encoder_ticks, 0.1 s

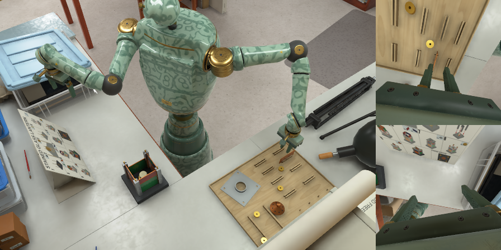R joints 80 -23 63 109 33 152 36, 408 -398 1122, 0 0 -100, 0 -100 0, 110. L joints 77 128 -120 107 -105 53 -61, 55 608 901, 0 -1 -100, -40 -92 1, 26. Torso joints 396. Base. Camera 1028 661 2142, -54 -33 -77, -50 87 -2
2959,1782,2763,3290,2424,3774,2452,110,2924,3504,682,3266,853,2646,1352,26,396,0,0,2048

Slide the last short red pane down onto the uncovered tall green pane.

2958,1783,2763,3289,2425,3774,2453,110,2950,3492,643,3218,873,2624,1289,26,396,0,0,2048
